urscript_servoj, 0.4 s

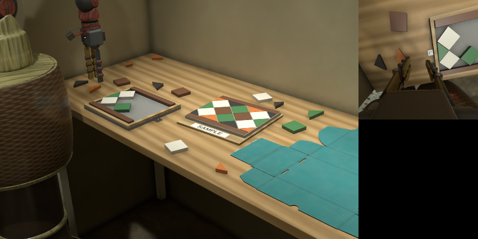R joints -23 4 46 115 -2 15 23, 367 142 84, 0 -1 -100, 4 -100 1, 45. Torso joints 287. Base. Camera -207 -1513 709, 44 79 -43, 86 -50 -5
servoj([-0.4064, 0.0763, 0.8057, 1.9994, -0.0413, 0.2604, 0.4033])
rq_move(168)
set_torso([0.287])
set_base([0.000, 0.000, 0.0000])

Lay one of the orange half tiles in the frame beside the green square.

servoj([-0.5570, 0.1751, 0.8140, 1.9059, -0.0230, 0.2444, 0.1667])
set_base([0.000, 0.000, 0.0001])
